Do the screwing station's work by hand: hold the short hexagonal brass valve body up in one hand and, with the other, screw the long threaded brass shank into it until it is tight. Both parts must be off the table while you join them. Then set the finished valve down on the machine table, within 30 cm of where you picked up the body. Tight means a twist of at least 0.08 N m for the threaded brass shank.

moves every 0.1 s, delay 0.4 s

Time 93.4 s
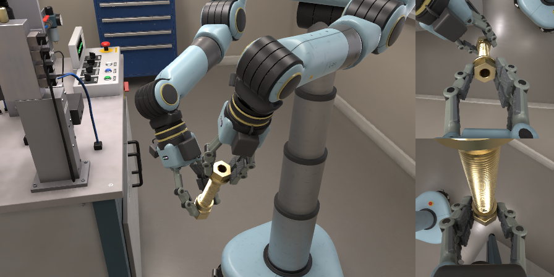C532 R500628389539585464430502429036e510560480 L507599380475592529596528492032e576546422

L501499501488550515500
L500499501488550516500
L501499502488550516500
L501499502488550516500
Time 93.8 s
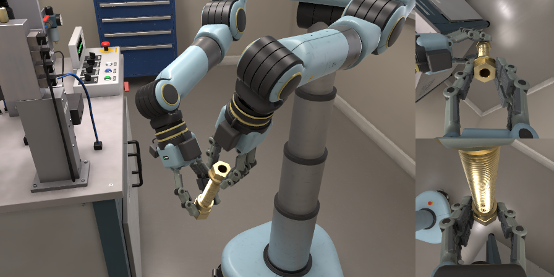C532 R500628389538585464430502429036e511560480 L508599380476593529555538425032e576546422

L501499502488550516500
L501499501488550516500
L501499501488550515500
L501499501488550515500
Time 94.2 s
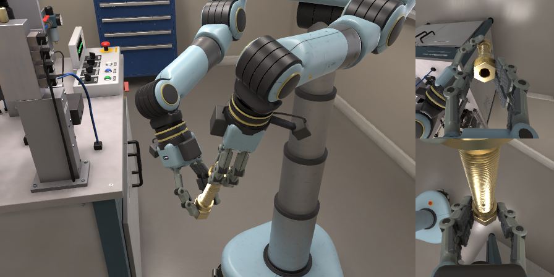C532 R500628389538585464430502429036e511560480 L508599380476593529480524405032e576546422

L501499502488550515500
L501499502488550515500
L501499501488550515500
L501499501488550515500
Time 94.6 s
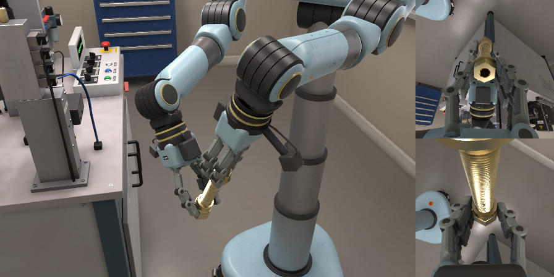C532 R500628389539585464430502429036e510560479 L507599380475592529418496443032e576546422

L501499501488546514500
L501499501493529509500
L501499501498511503500
hold
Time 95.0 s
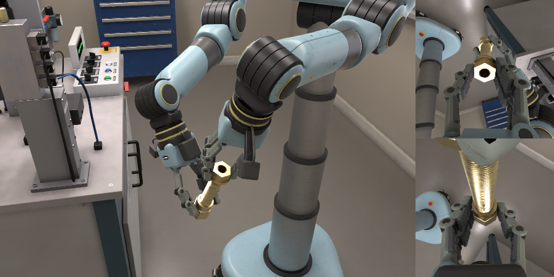C532 R500628389539585464430502429036e510560480 L507599380475592530406470516032e576546422

hold
L501499501500500500513
hold
hold
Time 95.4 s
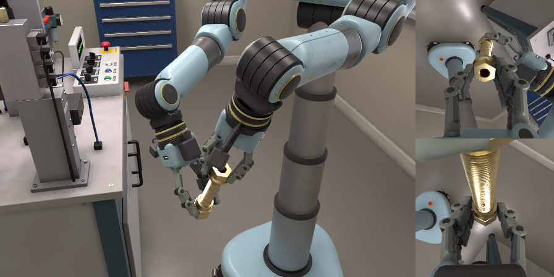C532 R500628389539585464430502429036e510560480 L508599380476592530416465542032e576546422

L500499501
L500499501501496499500
L500499501506479493500
L501500501511461487500
L501499500512452485500
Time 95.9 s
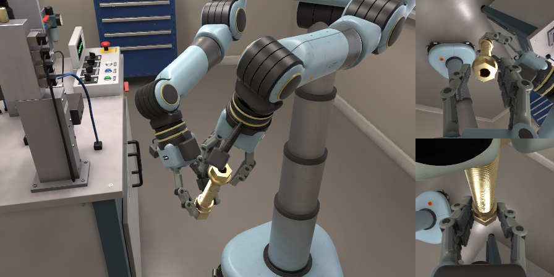C532 R500628389538585464430502429036e511560480 L508599380476592529416465542045e576546422

L501499501512451485500
L500499501513451484500
L500499501513450484500
L500499500513450484500
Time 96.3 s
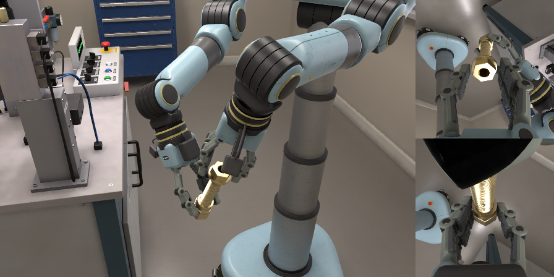C532 R500628389538585464430502429036e511560480 L508599380476592530403474502045e576546421

L501500501513450484500
L501499501513451484500
L501499501513451485500
L500499501513450485500
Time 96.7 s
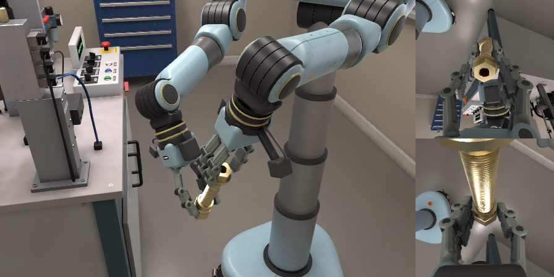C532 R500628389538585464430502429036e511560480 L507599380476592529426502433045e576546422

L500500501513450484500
L500499501513451484500
L501499501513451484500
L501499501513450484500
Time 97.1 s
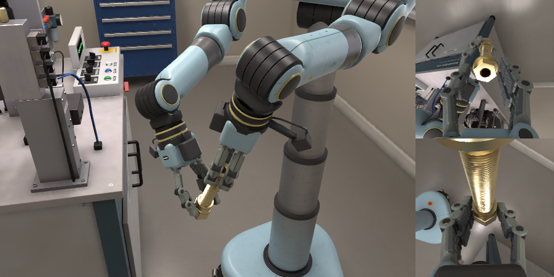C532 R500628389538585464430502429036e511560480 L508599380475592530494529404045e576546422

L501500500513450484500
L500499500513451485500
L500499501513451485500
L501499501513450484500
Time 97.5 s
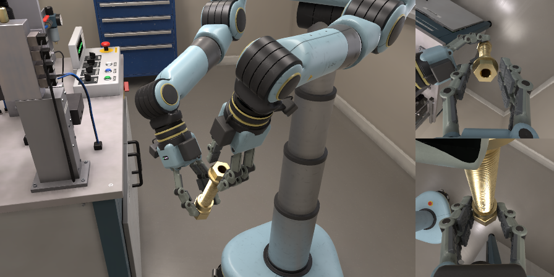C532 R500628389538585464430502429036e511560480 L508599380476592530566538435045e576546422

L501500501513450484500
L500499501513451484500
L500499501513451484500
L500499500512450485500
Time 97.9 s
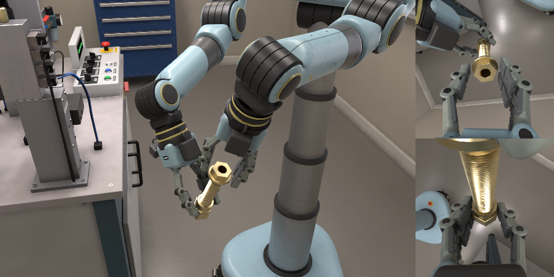C532 R500628389538585464430502429036e511560480 L508599380476592530597524506045e576546422

L501500501512450485500
L501499501513451484500
L501499501512454485500
L500499500508471491500
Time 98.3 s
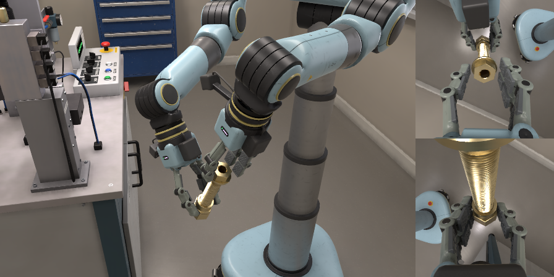C532 R500628389538585464430502429036e511560480 L507599380476592530569494573045e576546422

L500500501503490497500
hold
L501499501500500500460
L501499501500500500460
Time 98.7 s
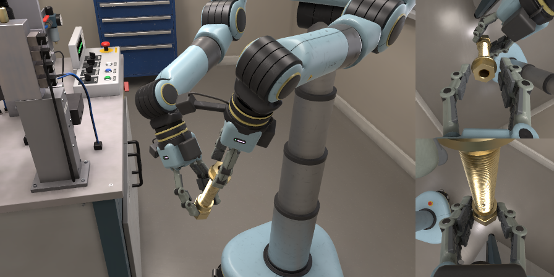C532 R500628389538585464430502429036e511560480 L508599380476592530504470595045e576546421

L501499501499500500460
L500499501499500500462
L500499501
hold
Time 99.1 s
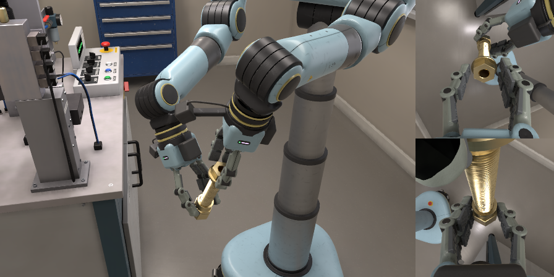C532 R500628389538585464430502429036e511560480 L508599380476592530500469595043e576546421

hold
hold
L501500501495521507500
L501500501489542514500
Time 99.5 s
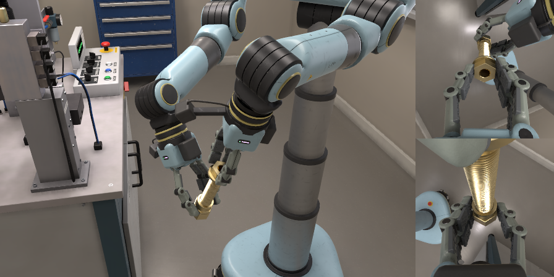C532 R500628389539585464430501429036e510560480 L507599380476592529500470595032e576546422

L500499501487549516500
L500499501488549516500
L500499502488550516500
L501499501488550516500
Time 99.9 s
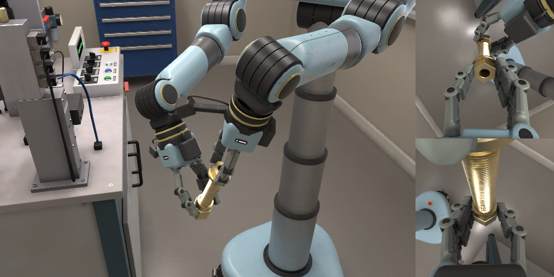C532 R500628389538585464430502429036e511560480 L508599380476593529531479593032e576546422

L501499501488550515500
L501499501488550515500
L501499502488550515500
L501500502488550515500
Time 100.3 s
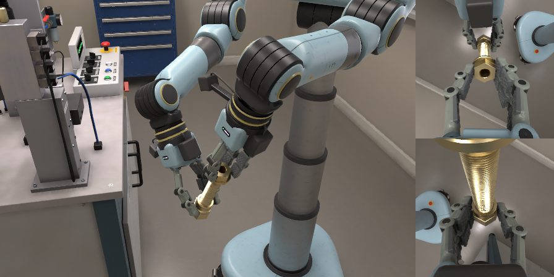C532 R500628389539585464430502429036e510560480 L507599380475592529588509547032e576546422

L501500502487550515500
L500499501487550516500
L500499501488550516500
L501499501488550515500
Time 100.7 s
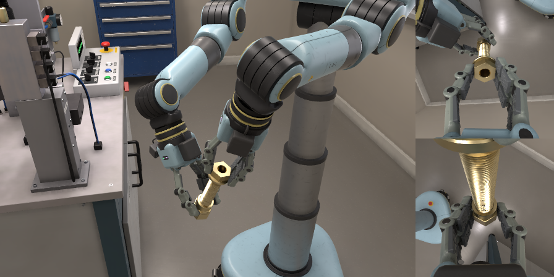C532 R500628389539585464430502429036e511560480 L507600380475592529591533473032e576546422

L501499501487550516500
L501499502488550516500
L500499502488550516500
L500499502488550516500
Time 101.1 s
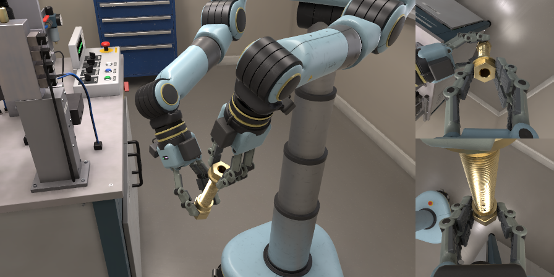C532 R500628389538585464430502429036e511560480 L507600380476593529538537415032e576546422

L500499502488550516500
L501499502488550515500
L501500502488550515500
L501500501488550515500
